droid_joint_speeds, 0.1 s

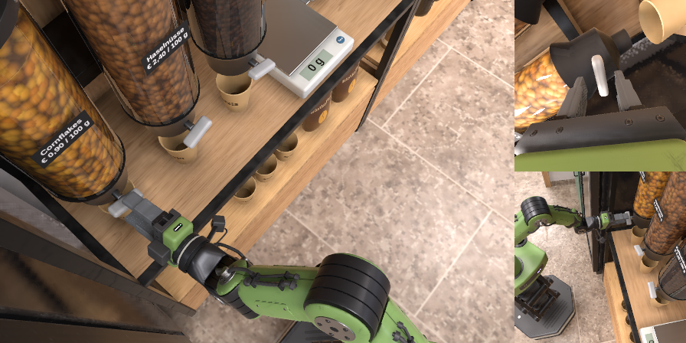R joints -42 43 23 108 17 -55 -70, 389 502 1144, 63 77 -8, -32 16 -93, 45. Torso joints 272. Camera 147 283 1942, 35 -1 -94, -6 -100 -1

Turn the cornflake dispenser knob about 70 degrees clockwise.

[-0.02, 0.16, -0.07, -0.34, -0.19, 0.16, -0.17, 0.64, 0.000]
